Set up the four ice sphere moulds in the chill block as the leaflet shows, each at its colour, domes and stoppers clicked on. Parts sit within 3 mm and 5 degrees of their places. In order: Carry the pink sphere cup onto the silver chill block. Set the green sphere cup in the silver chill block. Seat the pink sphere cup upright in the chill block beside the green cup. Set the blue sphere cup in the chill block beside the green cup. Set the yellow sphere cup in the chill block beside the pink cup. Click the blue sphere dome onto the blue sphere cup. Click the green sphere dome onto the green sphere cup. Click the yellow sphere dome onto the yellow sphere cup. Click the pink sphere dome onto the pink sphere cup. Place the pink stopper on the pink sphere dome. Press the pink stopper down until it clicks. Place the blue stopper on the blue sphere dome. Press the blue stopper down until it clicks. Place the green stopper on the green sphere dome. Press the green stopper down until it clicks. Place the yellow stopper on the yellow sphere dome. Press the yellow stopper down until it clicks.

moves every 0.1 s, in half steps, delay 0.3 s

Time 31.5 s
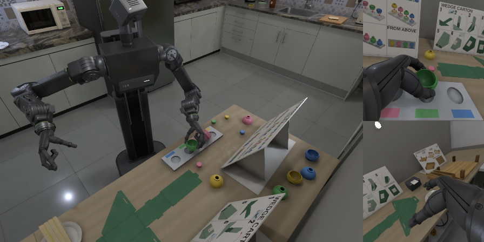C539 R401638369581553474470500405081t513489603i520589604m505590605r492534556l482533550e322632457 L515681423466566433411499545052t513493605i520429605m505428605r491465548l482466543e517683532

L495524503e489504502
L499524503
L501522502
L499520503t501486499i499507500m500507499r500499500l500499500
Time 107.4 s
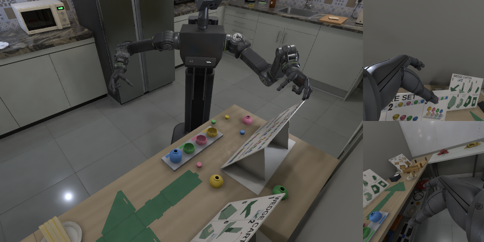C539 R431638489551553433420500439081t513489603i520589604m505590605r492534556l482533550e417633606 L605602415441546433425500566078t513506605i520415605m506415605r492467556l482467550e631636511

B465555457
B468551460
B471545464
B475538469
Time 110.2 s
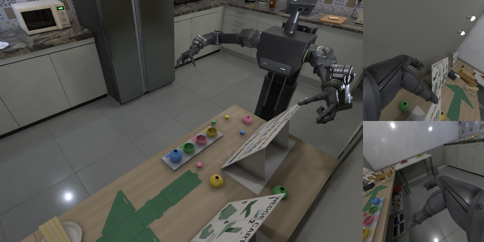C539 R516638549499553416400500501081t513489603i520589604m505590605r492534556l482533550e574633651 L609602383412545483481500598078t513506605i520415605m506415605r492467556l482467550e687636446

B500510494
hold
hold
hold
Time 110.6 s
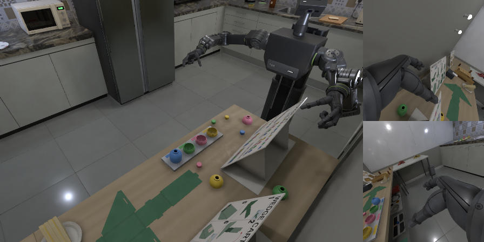C539 R521638549496553416400500504081t513489603i520589604m505590605r492534556l482533550e584633648 L608602380412546486484500599078t513506605i520415605m506415605r492467556l482467550e689636439

hold
hold
L496510480
L487520460501502502500
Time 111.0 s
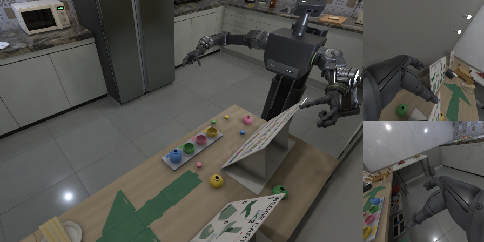C539 R520638549497553415400500504081t513489603i520589604m505590605r492534556l482533550e584633648 L608602381412546486484500599078t513506605i520415605m506415605r492467556l482467550e689636439

L473536431499504504500
L463552409499506509500
L456568399498506513500
L454580399497508518500
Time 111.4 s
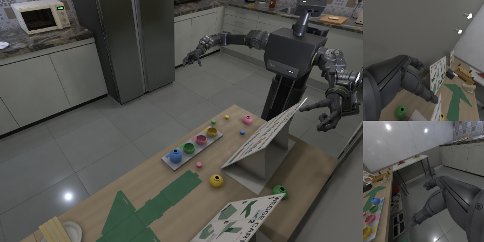C539 R520638549497553415400500504081t513489603i520589604m505590605r492534556l482533550e584633648 L605605375412545487486500599078t513506605i520415605m506415605r492467556l482467550e687635439

L456598420496510520500
L465614446497510522500
L482628479498508520500
L502634506499506515500
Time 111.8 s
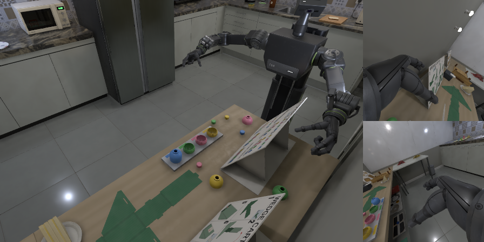C539 R520638549497553415400500504081t513489603i520589604m505590605r492534556l482533550e584633648 L597617360408538493492500600079t513506605i520415605m506415605r492467556l482467550e679632441

L520636529
L532630544500500500500
L539624554500496487500e563596532
L541618560503492476500
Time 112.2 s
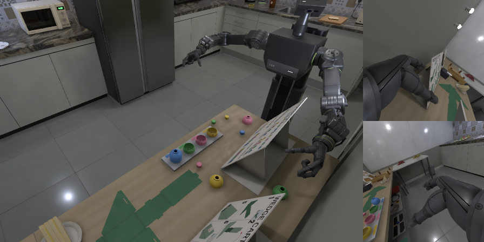C539 R520638549497553415400500504081t513489603i520589604m505590605r492534556l482533550e584633648 L595638359404529497496500600078t513506605i520415605m506415605r492467556l482467550e679642444

L541610560504490467500
L540602556504486461500
L539594552504484456500
L537588549507484458500
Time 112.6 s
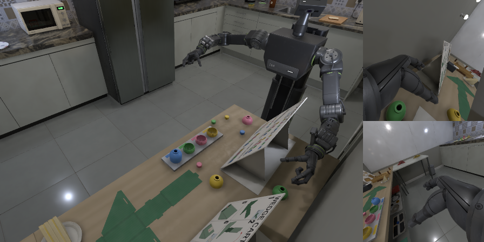C539 R520638549497553415400500504081t513489603i520589604m505590605r492534556l482533550e584633648 L602658367408539493493500600078t513506605i520415605m506415605r492467556l482467550e689657449

L534576544507486464500
L529564537505490471500
L519540525
L511520513
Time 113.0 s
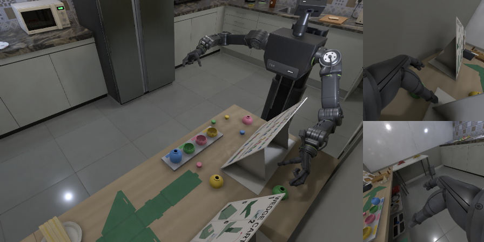C539 R520638549497553415400500504081t513489603i520589604m505590605r492534556l482533550e584633648 L608674375420559487484500599078t513506605i520415605m506415605r492467556l482467550e693665455

hold
hold
hold
hold
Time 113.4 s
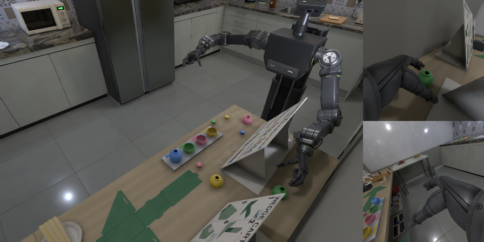C539 R520638549497553415400500504081t513489603i520589604m505590605r492534556l482533550e584633648 L610679378425565486482500598078t513506605i520415605m506415605r492467556l482467550e694667457

L499510479502498499500
L495522460
L489542441
L483552436499500498500
L481554449
L482548470t500498500i500503500m500503500
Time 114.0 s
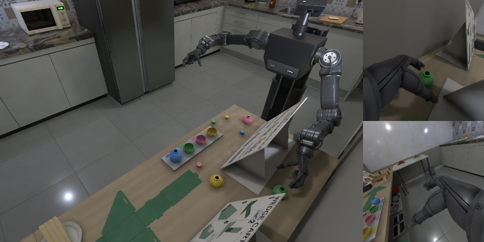C539 R520638549497553415400500504081t513489603i520589604m505590605r492534556l482533550e584633648 L610681374426565486481499598079t513506605i520415605m506415605r492467556l482467550e691665455

L488534489t500492500i500509500m500509500
Lt500489500i500512500m500513500
L500506500t500490500i500511500m500512501
Lt499490500i500511500m500512500
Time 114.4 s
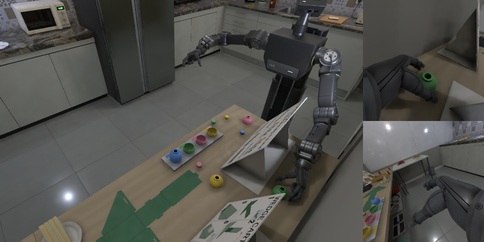C539 R520638549497553415400500504081t513489603i520589604m505590605r492534556l482533550e584633648 L606691366426566487482500598071t513503605i520420606m506419605r492467556l482467550e683660453

Lt499500500i500499500m500501500
L502496499t500493500i499500500m500502499r500499499
L502480499t500485500i499503500m499505499r500500497l501500498
L500458500501500502500t501481499i499507500m499508499
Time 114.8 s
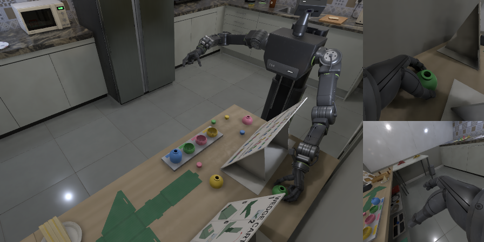C539 R520638549497553415400500504081t513489603i520589604m505590605r492534556l482533550e584633648 L606691366426566486482500598054t513496605i520431606m506429606r492467556l482467550e682660453

L492430496499504511500m500510499
L485412492496510520500t501483498i500508499m500512498r500500498l501500498
L480406490495516529500r500500498
L477406489495520535500t500483498r500500498l500500498e507468477
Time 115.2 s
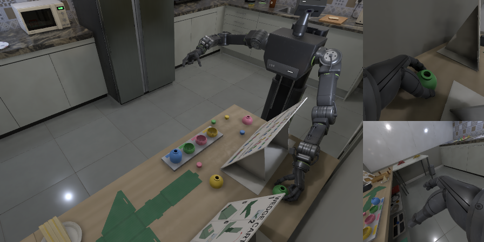C539 R520638549497553415400500504081t513489603i520589604m505590605r492534556l482533550e584633648 L605688366426566486481500598052t513493605i519430606m505427605r492467553l482467548e683660453

L476406485495522542500t500482498r500500498l500500498e504462473
L473402484498522543500e493454473
L471390482497518541500m500510498r500500498l500499498e481448475
L468380481499516536500
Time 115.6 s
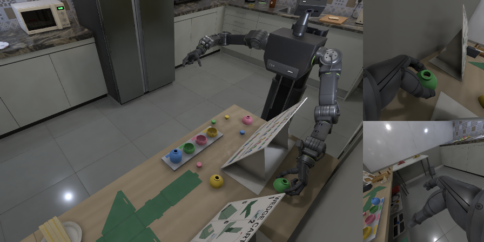C539 R520638549497553415400500504081t513489603i520589604m505590605r492534556l482533550e584633648 L600671364414550493492499600051t513493605i520432605m505429605r492467551l482467545e684655449

L467370484498512526500
L468366485r500499499l500499499
L473362490499502503500
L479360494500496494500
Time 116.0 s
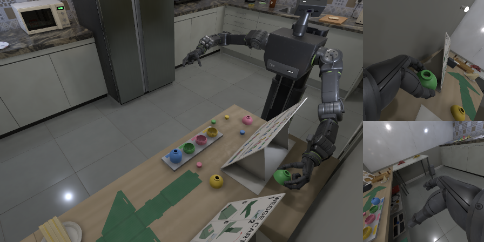C539 R520638549497553415400500504081t513489603i520589604m505590605r492534556l482533550e584633648 L595652361405532502502499600051t513493605i520432605m505429605r492467549l482466544e680646445

L489358506500492487500
L498360520501490483500r499499499l500499500
L504370545501490483500
L505384572501492483500
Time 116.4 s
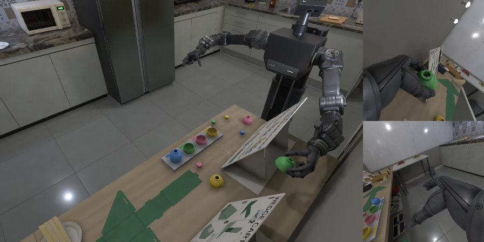C539 R520638549497553415400500504081t513489603i520589604m505590605r492534556l482533550e584633648 L590632360405531502502500600051t513493605i520432605m505429605r492466548l482466543e675634442

L501406599499492485500
L496428615500494487500r500499500e516510497
L489454626501496491500e513522502
L484474628500498494500e506524504
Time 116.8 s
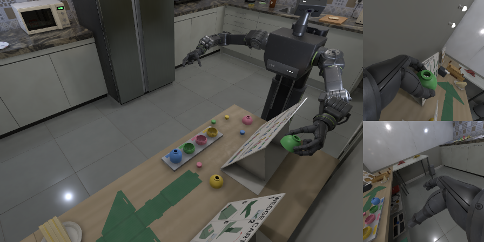C539 R520638549497553415400500504081t513489603i520589604m505590605r492534556l482533550e584633648 L590612367409541497497499600051t513493605i520432605m505429605r491465547l482465543e677630441

L483494613501500496500
L486504591
L492508558
hold
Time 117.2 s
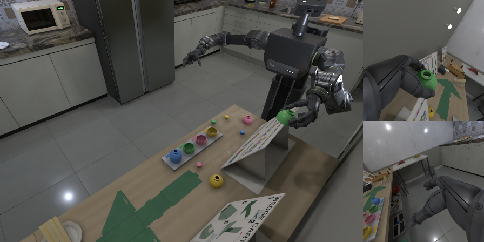C539 R520638549497553415400500504081t513489603i520589604m505590605r492534556l482533550e584633648 L589604387411545494493500600051t513493605i520432605m505429605r491464547l482465543e679634441

L499504511
hold
hold
hold
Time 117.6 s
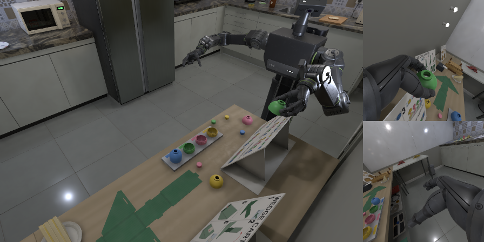C539 R520638549497553415400500504081t513489603i520589604m505590605r492534556l482533550e584633648 L587605396411546494493500600051t513493605i520432605m505429605r491464547l482465543e678636442

B500499501
B500494505
B500488511
B500481518
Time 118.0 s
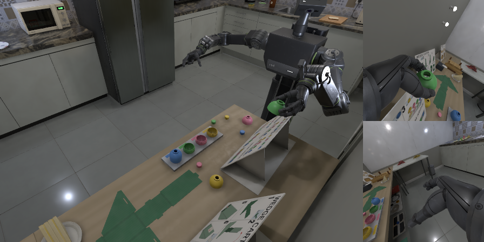C539 R520638549497553415400500504081t513489603i520589604m505590605r492534556l482533550e584633648 L587605396411546495494500600051t513493605i520432605m505429605r491464547l482465543e678636442

B500475524
B500469529
B500463534
B501457540
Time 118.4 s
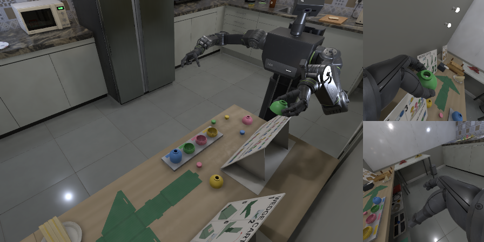C539 R516638546502553415400500498081t513489603i520589604m505590605r492534556l482533550e575633649 L591605397412546490488500599051t513493605i520432605m505429605r491464547l482465543e679636447

B501452545
B502448549
B502444553
B502440557
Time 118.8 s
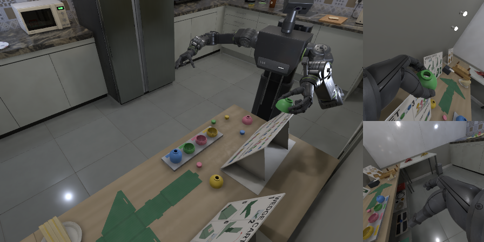C539 R506638540512553416401500486081t513489603i520589604m505590605r492534556l482533550e554633649 L599605401414546479476500597051t513493605i520432605m505429605r491464547l482465543e680636460

B502436560
B502433563
B503432565
B503430566
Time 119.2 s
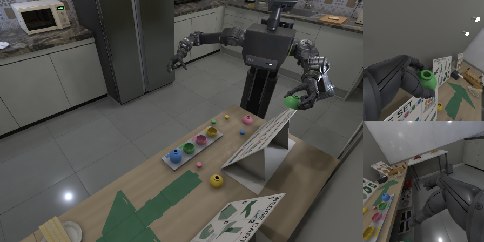C539 R495638531524553419404500472081t513489603i520589604m505590605r492534556l482533550e524633645 L607605407418546467462500593051t513493605i520432605m505429605r491464547l482465543e679636479

B503429566
B503429566
B503430566
B503431566
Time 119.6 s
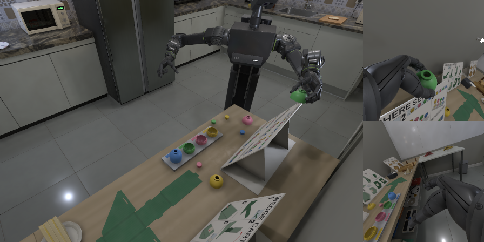C539 R483638516539553425411500454081t513489603i520589604m505590605r492534556l482533550e490632634 L617605416425546452445500584051t513493605i520432605m505429605r491464547l482465543e674636501

B503432564
B503434562
B502437559
B502440556
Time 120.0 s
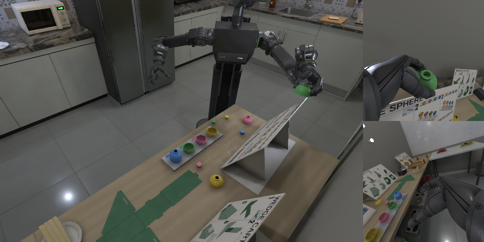C539 R474638500552553434421500438081t513489603i520589604m505590605r492534556l482533550e459632616 L624605427436546438431500572051t513493605i520432605m505429605r491464547l482465543e664636521

B502444553
B501449549
B501454544
B501458539
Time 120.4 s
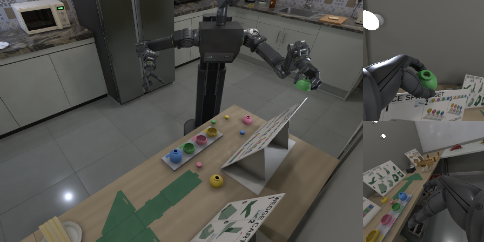C539 R469638482564553444434500425081t513489603i520589604m505590605r492534556l482533550e435632597 L630605439449546428418500558051t513493605i520432605m505429605r491464547l482465543e653636536

B501464534
B500470528
B500476522
B500482517
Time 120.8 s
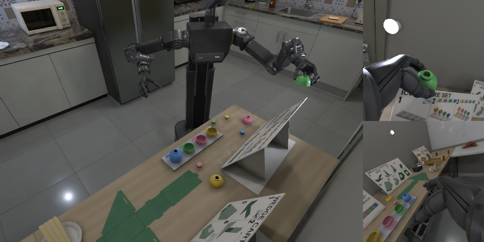C539 R467638473569553451442500419081t513489603i520589604m505590605r492534556l482533550e420632580 L632605445456546423413500550051t513493605i520432605m505429605r491464547l482465543e644636546

B500489511
hold
B500496502
B501492504
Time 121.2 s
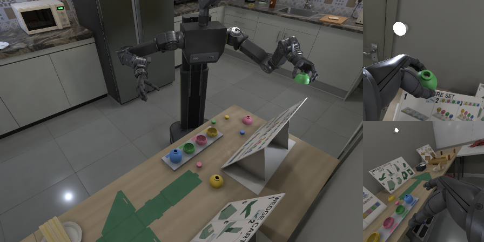C539 R467638467572553455446500416081t513489603i520589604m505590605r492534556l482533550e414633573 L633605449460546421411500545051t513493605i520432605m505429605r491464547l482465543e640636550

B502486509
B503480512
Lt500482498i498507499m501510498 B503473516
B504467519
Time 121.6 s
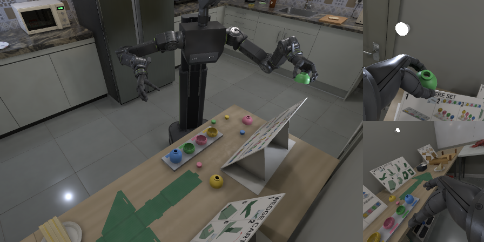C539 R467638466572553456447500415081t513489603i520589604m505590605r492534556l482533550e411633570 L633605449461546420410500544051t513493605i520432605m505429605r491464547l482465543e637636551

B505462522
B506457525
B507452529
B508448531
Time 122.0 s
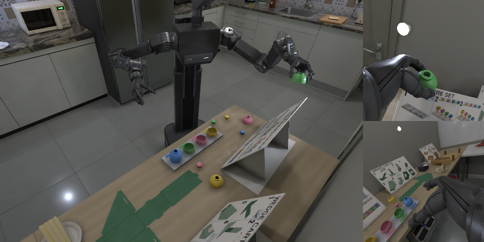C539 R461638457575553460453500412081t513489603i520589604m505590605r492534556l482533550e401633559 L628605450466546418408500538051t513494605i519432605m506429605r491464547l482465543e628636552

B508444533
B508440535
B509437538
B510435539
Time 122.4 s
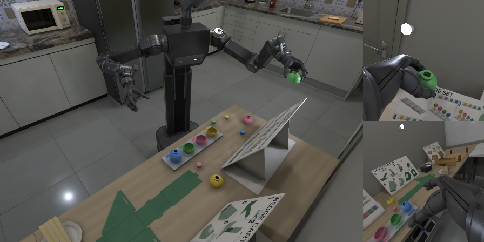C539 R455638444577553466460500408081t513489603i520589604m505590605r492534556l482533550e386633540 L622605451473546415405500531051t513494605i519432605m506429605r491464547l482465543e613636552

B511432540
B511430541
B511430542
B511430542
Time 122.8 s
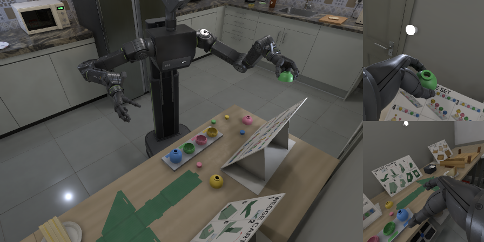C539 R448638424581553476472500404081t513489603i520589604m505590605r492534556l482533550e370633513 L613605452484546413402500518051t513494605i519432605m506429605r491464547l482465543e593636551

B511429542
B511429542
B510431541
B510433540
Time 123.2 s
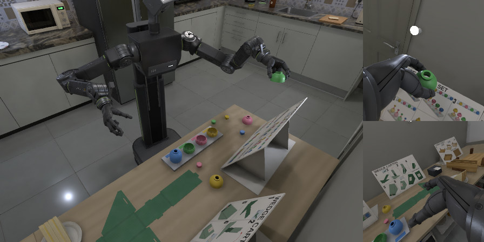C539 R444638403584553486484500401081t513489603i520589604m505590605r492534556l482533550e356633482 L604605451495546411400500506051t513494605i519432605m506429605r491464547l482465543e573636547

B510435538
B510438537
B509441535
B508444533
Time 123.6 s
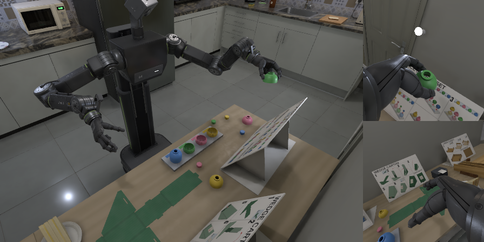C539 R443638385585553495494500400081t513489603i520589604m505590605r492534556l482533550e345633451 L597605449504546411400500496051t513494605i519432605m506429605r491464547l482465543e553636541

B507448530
B506453528
B506458525
B505463522
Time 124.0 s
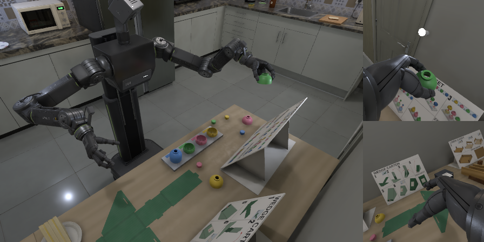C539 R443638369585553503504500400081t513489603i520589604m505590605r492534556l482533550e340633425 L590605447512546412401500486051t513494605i519432605m506429605r491464547l482465543e538636535

B504469518
Lt501482498i500506500m499510498 B503475515
B503481512
B502486508
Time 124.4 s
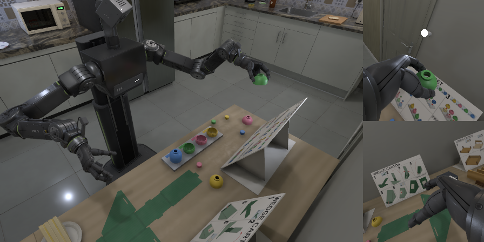C539 R444638356584553509511500401081t513489603i520589604m505590605r492534556l482533550e337633407 L585605445518546413402500479051t513494605i519432605m506429605r491464547l482465543e528636530

B501493504
hold
hold
hold
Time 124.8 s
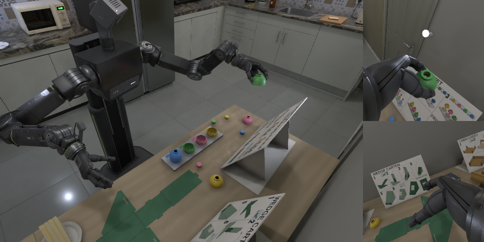C539 R445638353584553511513500401081t513489603i520589604m505590605r492534556l482533550e337633400 L584605445520546414403500477051t513493605i520431605m505429605r491464547l482465543e524636527

hold
hold
hold
hold
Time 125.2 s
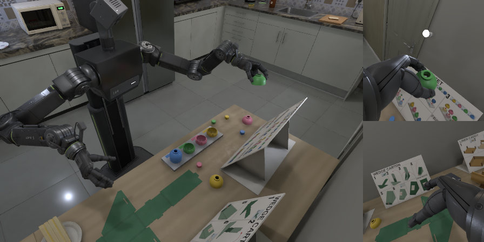C539 R445638353584553511513500401081t513489603i520589604m505590605r492534556l482533550e337633400 L584605445520546414403500477051t513493605i520431605m505429605r491464547l482465543e524636527

hold
R505512517t500503501i500495501m500497500 L498510490500508500500
R513530532500500498500t500505501m500495500 L500522474502516500500
R529554554501504496500t500501500i500498501m500499500 L501540451504528501500
R545570568501506492500t500507502i500497501m500496501r500500499l500500499 L500554435506536501500
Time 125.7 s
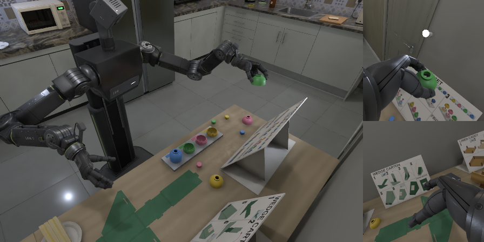C539 R445638353584553511513500401081t513490603i520589604m505590605r492534556l482533550e337633400 L584605445520546413403500477051t513493605i520431605m505429605r491464547l482465543e524636527

R568576571502506490500t500501500i500499500m500498500l500499500 L499564425508542501500
R585574566500506488500e564570482 L498568419508546499500
R600568555500504490500e591598486 L493570418508548499500
R611562550 L489570417506548499500
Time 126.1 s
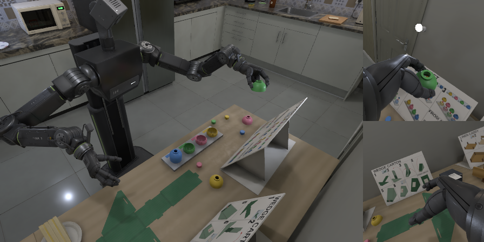C539 R450647361585551509510500401077t513495605i520583606m505585606r492534556l482533550e339637400 L584612437506548413400500493051t513493605i520431605m505429605r491464547l482465543e523637523

R620554544500498500500 L480570420506548499500
R626550541499494506500 L472574423506546499500
R629546537498492514500 L458578436508546497500
R629544533497490519500 L445582448507548495500
